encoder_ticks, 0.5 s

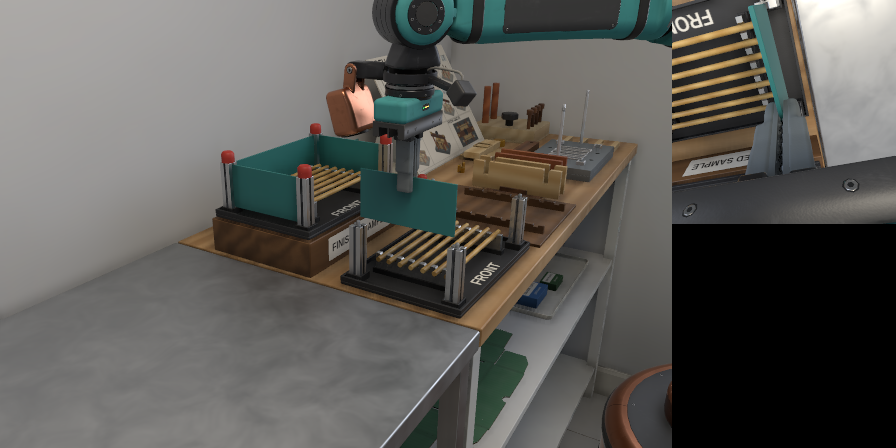R joints -62 13 77 0 90 51, 409 644 178, 0 0 -100, -19 98 0, 2. Base. Camera -117 1295 439, 67 -65 -36, -70 -71 -1
1346,2198,2920,2046,3072,2624,2,0,0,2048

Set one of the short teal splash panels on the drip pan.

1345,2198,2939,2046,3055,2624,0,0,0,2048
